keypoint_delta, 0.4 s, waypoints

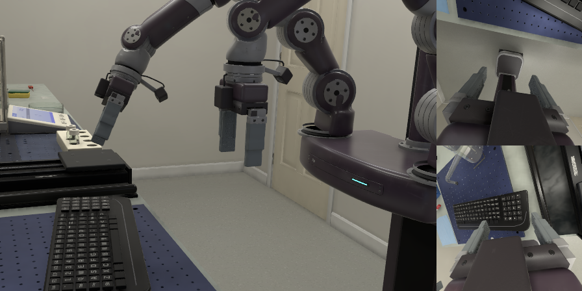R -238 252 1125, -29 86 -42, -28 34 90, 94. L 47 222 915, 0 100 0, -39 0 92, 94. Camera 406, 1 23 97, 100 -5 0

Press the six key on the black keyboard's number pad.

done
